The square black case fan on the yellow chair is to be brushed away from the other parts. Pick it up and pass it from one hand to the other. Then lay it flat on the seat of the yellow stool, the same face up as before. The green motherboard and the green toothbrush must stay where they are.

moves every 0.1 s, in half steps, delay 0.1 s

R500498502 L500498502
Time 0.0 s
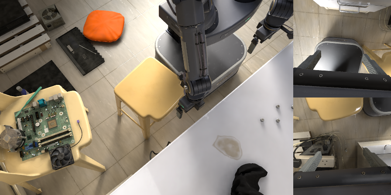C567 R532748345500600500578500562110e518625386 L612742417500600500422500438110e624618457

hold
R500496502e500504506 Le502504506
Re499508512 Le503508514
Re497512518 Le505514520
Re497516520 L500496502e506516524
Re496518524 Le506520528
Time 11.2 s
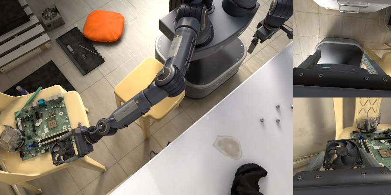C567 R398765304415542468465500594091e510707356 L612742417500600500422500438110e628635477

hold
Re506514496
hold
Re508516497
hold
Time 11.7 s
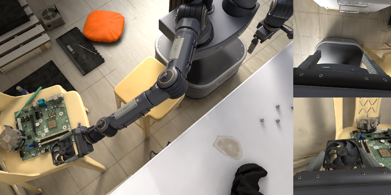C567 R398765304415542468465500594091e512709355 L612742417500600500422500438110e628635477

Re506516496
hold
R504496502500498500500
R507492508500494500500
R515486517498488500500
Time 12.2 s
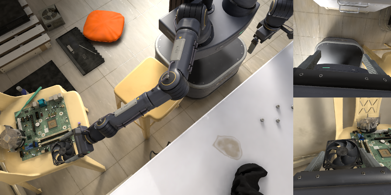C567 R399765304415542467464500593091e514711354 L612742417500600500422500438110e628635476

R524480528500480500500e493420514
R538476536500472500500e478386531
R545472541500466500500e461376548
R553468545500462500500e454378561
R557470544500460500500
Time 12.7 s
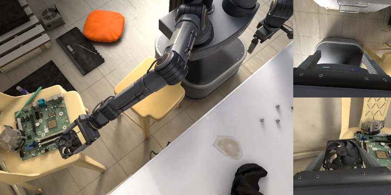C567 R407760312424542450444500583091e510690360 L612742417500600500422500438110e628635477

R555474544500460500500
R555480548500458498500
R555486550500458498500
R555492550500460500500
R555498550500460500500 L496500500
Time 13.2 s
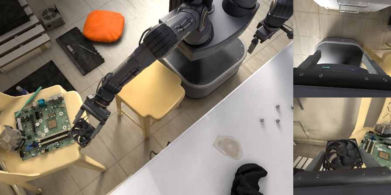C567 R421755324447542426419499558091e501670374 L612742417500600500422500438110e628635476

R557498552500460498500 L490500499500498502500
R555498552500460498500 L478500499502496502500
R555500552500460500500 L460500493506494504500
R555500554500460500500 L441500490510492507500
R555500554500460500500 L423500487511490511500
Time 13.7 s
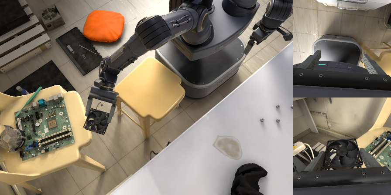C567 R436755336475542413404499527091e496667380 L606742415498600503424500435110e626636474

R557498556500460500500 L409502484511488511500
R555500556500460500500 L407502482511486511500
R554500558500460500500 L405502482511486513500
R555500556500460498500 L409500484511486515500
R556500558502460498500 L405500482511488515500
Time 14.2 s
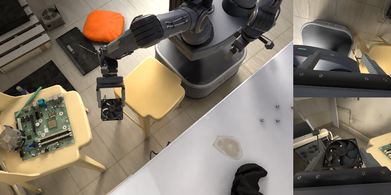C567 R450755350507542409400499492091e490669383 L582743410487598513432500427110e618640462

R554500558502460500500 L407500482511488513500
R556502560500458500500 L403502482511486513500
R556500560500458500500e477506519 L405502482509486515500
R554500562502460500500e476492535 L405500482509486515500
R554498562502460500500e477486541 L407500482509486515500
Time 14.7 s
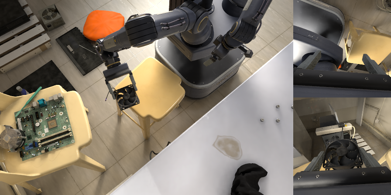C567 R465755364538542418409499458091e485671385 L558743405474594520441500420110e609646451

R556500562502460500500e479486539 L405500480509486517500
R556500562500460500500e479486539 L407500480509486517500
R554500562500460500500e483486539 L407500480507486514500
R552502563502458500500e483482547 L405500480507486514500
R552502563502458500500e482474567 L407500480507486516500
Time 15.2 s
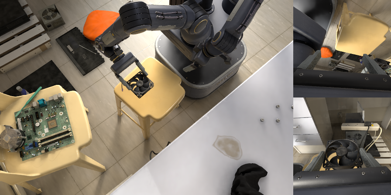C567 R479755379564541435429499429091e481667395 L534744399460589523451500413110e600654442

R552500565502458502500e483470581 L405498480507486516500
R548500563502462502500e487474575 L411500480507488516500
R542500557502466502500e490482559 L419500481505488514500
R533500544502472500500e493490544 L437500486503490512500
R524500532500480500500e494496528 L454498491501494508500
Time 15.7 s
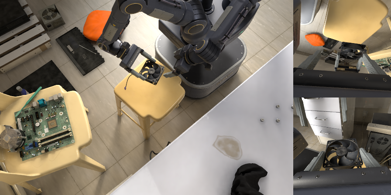C567 R491755394582542461457499410091e477660412 L511744394446581523461501408110e590665436

R513500519500490500500e497498514 L476498494502496506500
R505500510e498500506
hold
L502498500
hold
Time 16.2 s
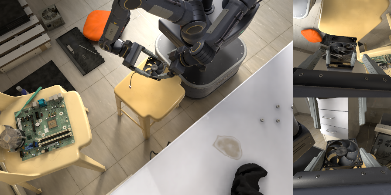C567 R494755398584542466463500407091e477659416 L506744393443579523463500407110e588668434

hold
hold
R502500500 L502498502
hold
hold
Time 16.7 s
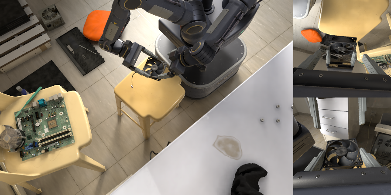C567 R494756398584542466463500407091e477659416 L506744393443579523463500407110e588668434

hold
hold
hold
hold
hold
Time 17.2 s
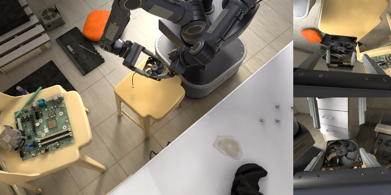C567 R494756398584542466463500407091e477659416 L506744393443579523463500407110e588668434

L498506502
L492514503
L484526507
L477534511498500500500
L475540510
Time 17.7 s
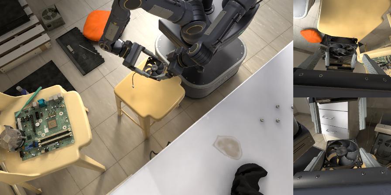C567 R494756398584542466463500407091e477659416 L504748393443579523463500407110e586670434

L477538511
L479534509500500500500
L481526509
L488520507
L492512505
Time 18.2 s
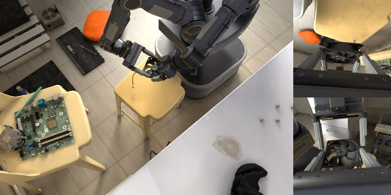C567 R494756398584542466463500407091e477659416 L499756395443579523463500407110e581675432

hold
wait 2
L502500500500500500460
L500500502500500500460
L500500502500500500460
hold
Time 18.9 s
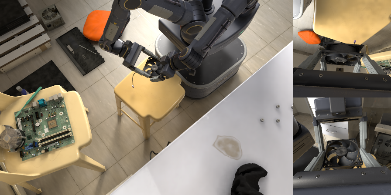C567 R494756398584542466463500407091e477659416 L497758396443579523463500407110e580676432

L502498500
L502498500500500500460
L502498500500500500490
L502498500500500500490
L502498500500500500490
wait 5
R500498500500498500519
hold
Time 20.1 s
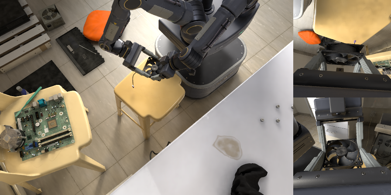C567 R494756398584542466463500407091e477659416 L497758396443579523463500407091e580676432

hold
hold
hold
hold
R498498504
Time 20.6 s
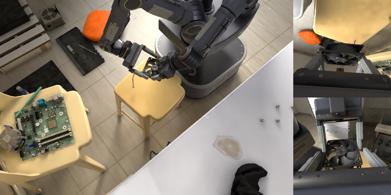C567 R494755397584542467463500407110e477659416 L497758396443579523463500407091e580676432

R490492505
R477484511 L500502502
R465476516e502498498 L500510502500498500500
R457470519e502498498 L502528500500496500500
R453468521 L504548500500494502500
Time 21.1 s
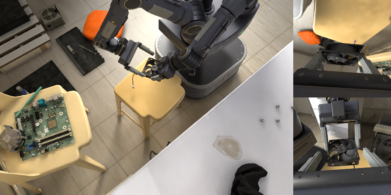C567 R488752400584542467463500407110e477659416 L497759396443579522464500407091e580677432

R459472519 L506568500500492502500
R471480512 L504582500500490500500
R486488507 L506590498500490500500
R494494504 L506592498500488500500
L506580498498490500500
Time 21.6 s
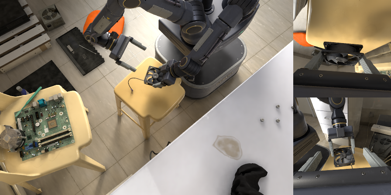C567 R480747403584542467463500407110e477659417 L498779396441579518471500404091e580685428

L504568502500492500500
L502550500
L502534500
L502522500
L502510500
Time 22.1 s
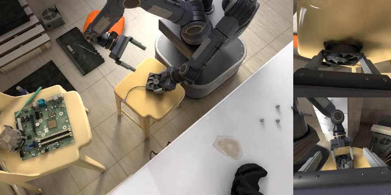C567 R480747403584542467463500407110e477659417 L499794396441579515475500403091e579695425

L500504500
hold
hold
L502502502498500500519
hold
hold
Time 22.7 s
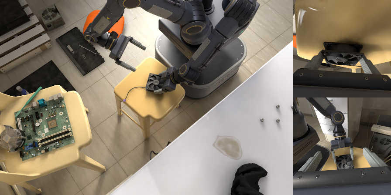C567 R480747403584542467463500407110e477659417 L499795395441579515476500403091e578696425

L502502502500500502500
hold
L500502502500500500500
hold
hold
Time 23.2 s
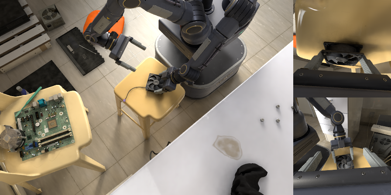C567 R480747403584542467463500407110e477659417 L499795395440579515476500403091e579696425

hold
L502498500
L502496500
L506490498
L510480499
L520462495
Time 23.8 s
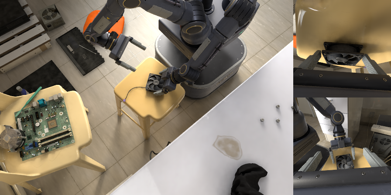C567 R480747403584542467463500407110e477659417 L499794395441579515476500403110e579696425

L528444494
L539430490
L541424491
L541426491
L535436492
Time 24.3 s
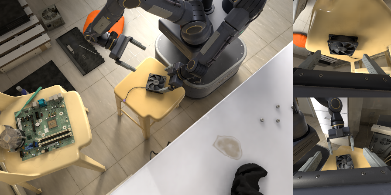C567 R480747403584542467463500407110e477659417 L507781394440579514476500403110e586684426

L524454494
L516470497
L508486501
hold
hold
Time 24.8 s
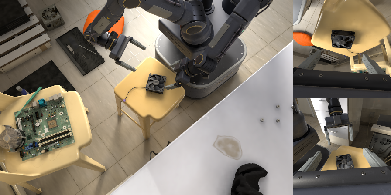C567 R480747403584542467463500407110e477659417 L512770392440579515476500403110e591675428

hold
hold
hold
hold
hold
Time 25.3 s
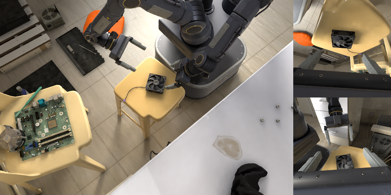C567 R480747403584542467463500407110e477659417 L512770392441579515476500403110e591676428

hold
hold
hold
hold
hold
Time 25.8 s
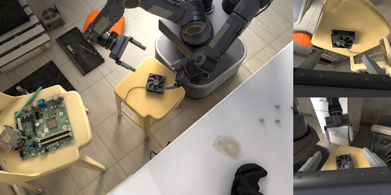C567 R480747403584542467463500407110e477659417 L512770392441579515476500403110e591676428

done
